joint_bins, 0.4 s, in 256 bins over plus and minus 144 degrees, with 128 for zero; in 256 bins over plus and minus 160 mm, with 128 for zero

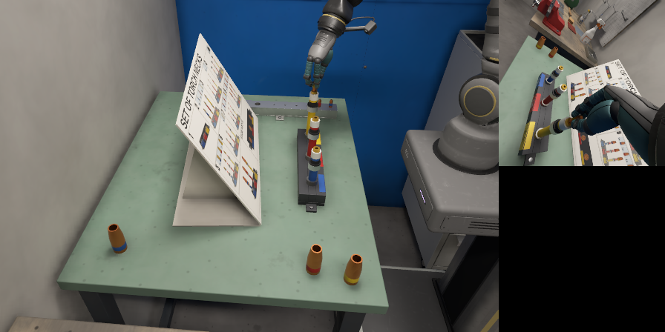R joints 53 6 23 110 40 65 -103, 423 -88 198, 4 0 -100, 58 82 3, 2, tips 12 30 105, 20 44 106, 5 46 105. Torso joints 569. Base. Camera 506 747 627, 7 -76 -64, -100 -9 0

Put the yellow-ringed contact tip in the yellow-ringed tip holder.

130 113 136 141 125 104 169 1 128 128 128 128 128 128 128 128 128 128 128 128 128
